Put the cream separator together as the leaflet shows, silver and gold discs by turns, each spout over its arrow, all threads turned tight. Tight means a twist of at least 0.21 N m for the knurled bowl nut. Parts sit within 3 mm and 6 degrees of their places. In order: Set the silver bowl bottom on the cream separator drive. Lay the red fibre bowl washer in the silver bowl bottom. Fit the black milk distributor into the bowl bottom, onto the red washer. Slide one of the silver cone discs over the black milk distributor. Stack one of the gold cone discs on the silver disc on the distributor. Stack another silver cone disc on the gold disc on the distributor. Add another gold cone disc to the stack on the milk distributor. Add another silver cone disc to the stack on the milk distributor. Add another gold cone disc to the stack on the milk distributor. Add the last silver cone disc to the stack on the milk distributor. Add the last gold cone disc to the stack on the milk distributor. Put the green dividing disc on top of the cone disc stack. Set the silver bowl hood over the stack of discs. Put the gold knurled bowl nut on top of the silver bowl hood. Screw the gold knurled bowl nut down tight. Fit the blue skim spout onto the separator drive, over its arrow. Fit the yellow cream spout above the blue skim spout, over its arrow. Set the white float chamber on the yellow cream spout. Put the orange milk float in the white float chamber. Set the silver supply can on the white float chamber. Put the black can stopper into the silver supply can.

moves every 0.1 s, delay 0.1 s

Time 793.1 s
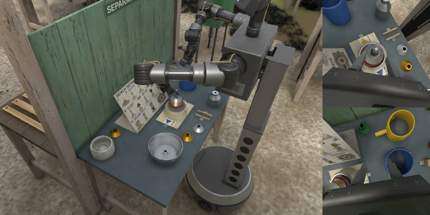C543 R537747613470594517551500586056e576652650 L524752547552583521536501407056e481662478

L494518449498492503500
L501522448498492503500
L509523450498492503500
L516524452498492504500
L522524455497492504500
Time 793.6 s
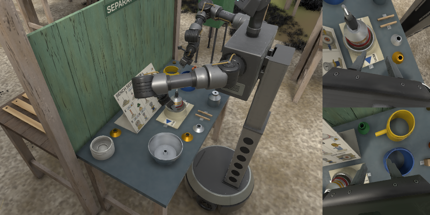C543 R537747613470594517551500586056e576652650 L521760523545586525548501412056e482664455

L528524458497492503500e515525460
L534523463497492503500
L539523468497492503500
L538523474498493503500
L532524480498494502500
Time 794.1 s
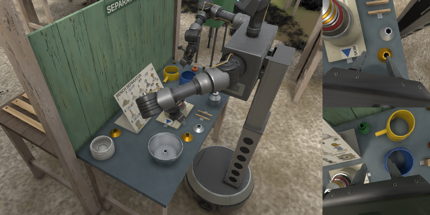C543 R537747613470594517551500586056e576652650 L536771504536589527560500420056e489676437

L522522487
L512518493e509519493
L504512497500499500500
hold
hold
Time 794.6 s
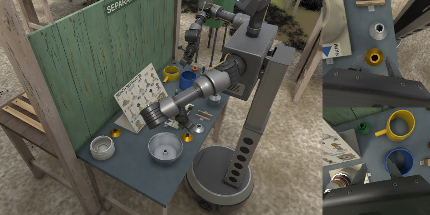C543 R537747613470594517551500586056e576652650 L545781498533591527564500423056e494686433

hold
hold
hold
L500508501
L500516501
L500522500
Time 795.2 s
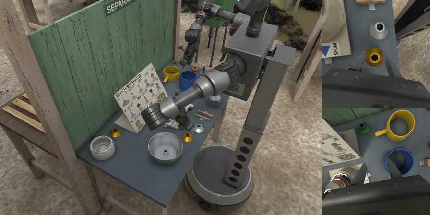C543 R537747613470594517551500586056e576652650 L545783498532591527564500423056e494686433

L499521500
L500516500
L500510501
hold
hold
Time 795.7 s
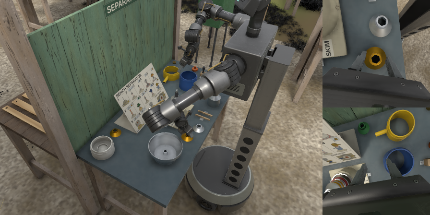C543 R537747613470594517551500586056e576652650 L545791498533591527564500423056e496692434

L500500500
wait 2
L500500500500500500460
L500500500500500500460
L500500500500500500460
L500500500500500500460
L500500500500500500468
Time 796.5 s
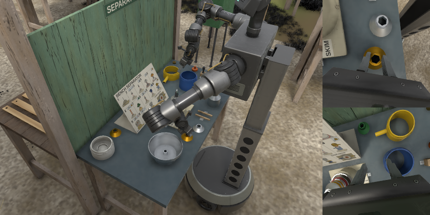C543 R537747613470594517551500586056e576652650 L545791498532591527564500423032e496692435

hold
R501502494500499500500 L499493500
R502505482500498500500 L497480500
R503509467501494501500 L489466502500499500500
R504512454502488502500 L478457504500497500500
R505515445502483503500 L466455507500495500500
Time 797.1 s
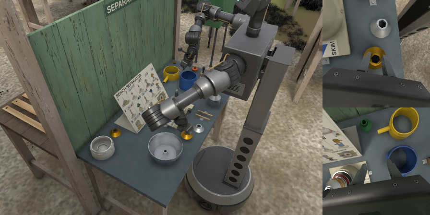C543 R538749607469594517548500588056e572654646 L543785498532591527565500424032e495688433

R505516441501479504500 L458456509500493500500e494461491
R506516442501479505500 L456459512500493500500
R507516443501478505500 L456460517500492500500
R508516442501478505500 L459460524500492500500
R507516443500478504500e486523463 L463462530500492500500
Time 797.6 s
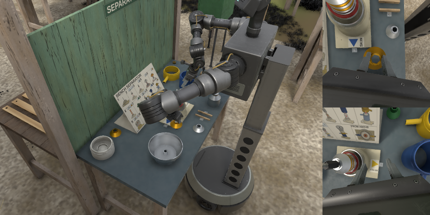C543 R540757579459591507517500599056e559665627 L524763503529591531573500431032e492670429

R508516442499479504500 L468463538500493500500
R509516443499479504500 L474466544500493500500
R511516442499478505500 L480467550500493500500e484479540
R513515443499478505500e502537477 L486469552500492500500
R515515443498479505500e509545485 L495470552500492500500
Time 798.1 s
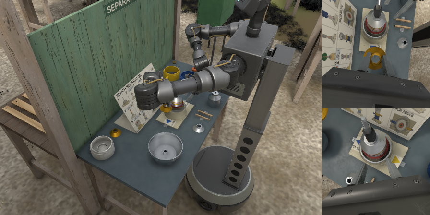C543 R544765550453588491480500598056e554677609 L509746522525590535581500441032e486660441

R518516444498479504500e516553491 L504472552500493501500
R523515448498479504500e518549495 L517476547500493501500
R529515453497479504500e522546499 L530482539500493500500
R530516460497482504500e520537500 L540488531501494500500
R528519468498487502500e520535499 L542494524501496500500
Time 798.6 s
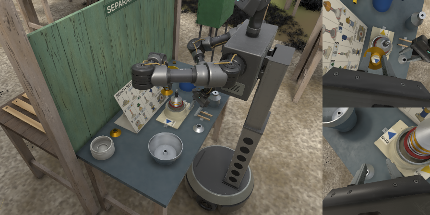C543 R554772524454584471447500585056e561700603 L513733545520591537588500452032e481652464

R521519477498492501500e519528500 L536499518500497500500
R512517487e515521503 L524504511
R505511496e509510504 L512505506
Re504503503
R500501500
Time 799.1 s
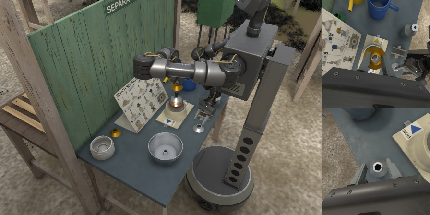C543 R562781514456582464437500577056e569713603 L528733553518591538590500456032e481652479

L500500499
hold
hold
hold
R500508500e505506502 L500511500500500499500
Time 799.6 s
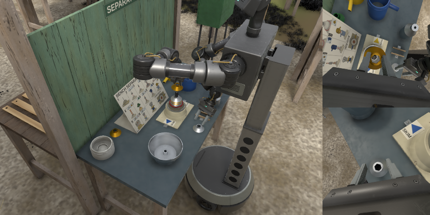C543 R562781514456582463436500577056e569712603 L528733553518591538590500456032e481652479

R500516499e510512504 L500521500
R501522500e513515505 L500530499499500499500
R500520501e512513504 L499531500
R500516501e508509502 L500526500
R500510500500499501500e504504500 L500518500
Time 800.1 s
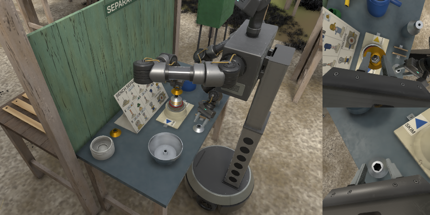C543 R562788514456582464437500577056e573717605 L528743553519591537590499456032e481661479

Re501500499 L500512500
R501502500500500500500 L500512500
L501516500
R500500500 L500519500
L500517500
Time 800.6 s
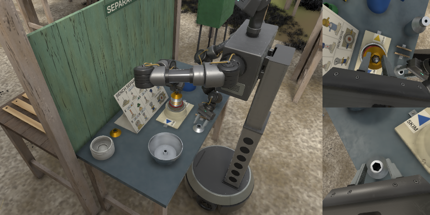C543 R563791514456582463436500577056e574718605 L528751553519591537590499456032e482667480

L500511500
hold
hold
hold
hold
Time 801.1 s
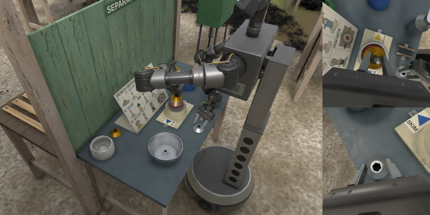C543 R562791514456582463436500577056e574718605 L528756553519591537590499456032e482671479

hold
R500500500500500500460 L500500500500500500524
R500500500500500500460
R500500500500500500460
R501500500500500500461
hold
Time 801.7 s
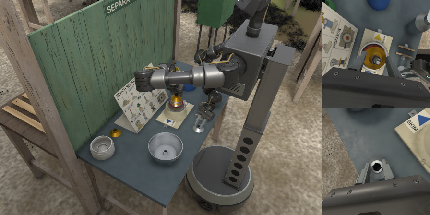C543 R562791514456582463436500577032e574718605 L528756553519591537590499456056e482671479

hold
R499493500 L498495497
R499482501 L495485492500499500500
R494469506 L487479482500497500500
R485461514 L478482471500495500500
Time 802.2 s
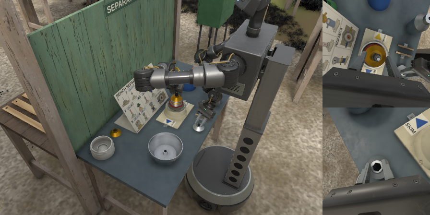C543 R562786514456582463436500577031e574718606 L527753551519591537590499457056e482669478

R477457521500501500500 L470491463500492500500
R474456526 L463502459500489500500
R476454527501502500500e477466509 L458509459500488500500e509500442
R478451527501503500500e469454504 L454512462500487500500e511500447
R482450525501504500500e462437501 L452511466500487500500e511499455
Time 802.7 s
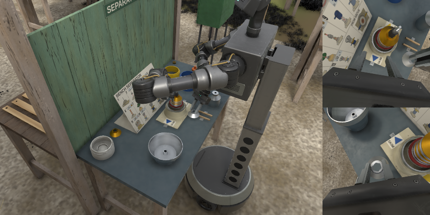C543 R552765525455582464437500578031e571711613 L510751533513591540596499472056e483666453

R484449524501504500500e460417500 L450510469500487500500e512500462
R483448525501505500500e465405502 L447508471500486500500e510499468
R480451527500507499500e478406506 L446508473500486501500
R475457528500510499500e491425511 L447507474500487501500
R468464531500512500500e501446518 L445506475500487501500
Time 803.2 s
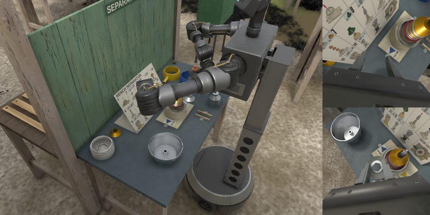C543 R543741537452582468445500583031e555673615 L485756518503591542600499494056e488665435

R464474529500512500500 L444505477500487500500
R463486527500511500500 L445508478500487500500
R468495521500509500500 L443509478500486501500
R479503514500506500500 L444511479500486501500
R491505506 L444512482500487501500
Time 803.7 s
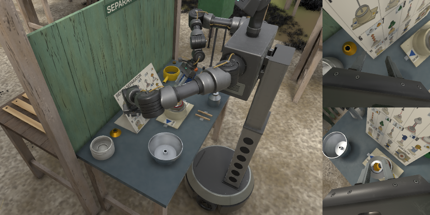C543 R527732550448582477460500592031e557658624 L457760507494591542599499516056e490666431

R497503503 L444515485500487501500
L449520493500487501500
L455527503499488500500
L464533510499490500500
L473535513500493501500
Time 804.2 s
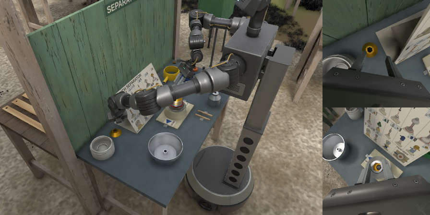C543 R525733551447582478462500592031e558660626 L432769503485591540593499537056e487673442

L483532510500495501500
L492524507
L498514504
L500506501
hold
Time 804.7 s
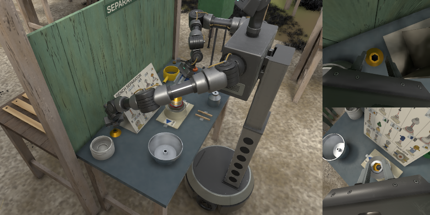C543 R525733551447582478462500592031e558660626 L426781507483591539591500542056e486683456

hold
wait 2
R500511499 L501508501
R500523499500500501500 L501516501
R500533500 L501522501
R500533501 L499520500
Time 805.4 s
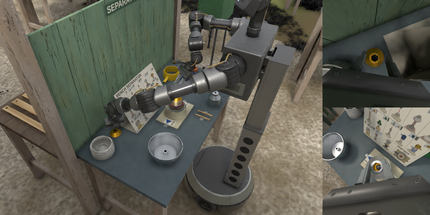C543 R525737550447582478462500592031e558664626 L426785507483591539591500542056e486686458

R500526501 L500516500
R501519500 L501510500
R500515500 L501504500
R501517500
R500516500
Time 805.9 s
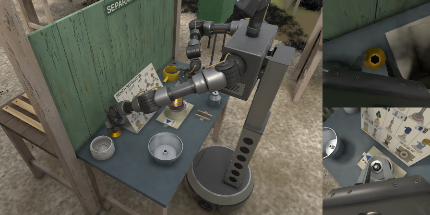C543 R525749551447582478462500592031e561676627 L426791507483591539591500542056e488691463

R500511500
R501506500
hold
hold
R500500500
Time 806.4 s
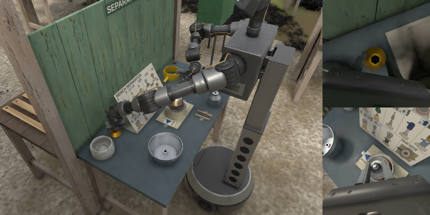C543 R525754551446582478462500592031e563681628 L426791507482591539591500542056e488691463

hold
hold
R500500500501500500525 L500500500500500500460
L500500500500500500460
L500500500500500500460
L500500500500500500460
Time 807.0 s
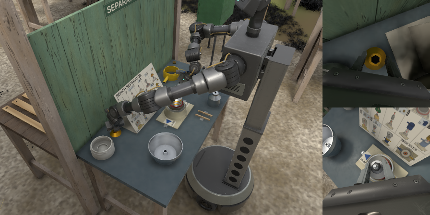C543 R525754551447582479462499592041e563681627 L426791507482591539591500542046e488691463

L500500500500500500461
hold
R504494502 L501493500
R511485506e497483505 L502481500
R518479515500501500500 L504464499500501500500
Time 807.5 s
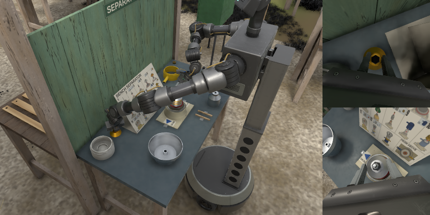C543 R526753551447582479462499592056e563680628 L426790507482591539591500542031e487691462

R524482528500502500500 L509452497500503500500
R520491539500503500500 L513444495500505500500
R508503547500503500500 L516441494500507500500e499455465
R494513551500503500500 L517442495500508499500e501458470
R483518553499504500500 L518444494500508499500
